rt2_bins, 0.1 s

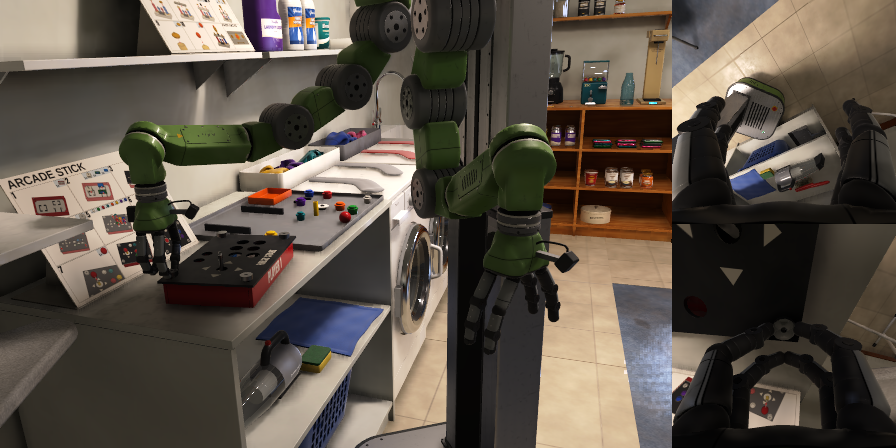R 621 8 73, 0 0 -100, 31 95 0, 19, tips 19 -17 146, 18 18 146, -18 5 142, -18 -6 142. L 86 440 75, 0 0 -100, 92 39 0, 126, tips 18 74 147, 18 -74 147, -18 -74 147, -18 74 147. Base. Camera 498 1123 477, -20 -93 -29, -97 22 -5

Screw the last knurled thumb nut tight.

0 126 126 128 128 128 84 247 128 128 128 128 128 128 128 128 128 128 128 128 128 128 128 128 128 128 0 128 128 128 128 128 128 128 128 128 128 128 128 128 128 128
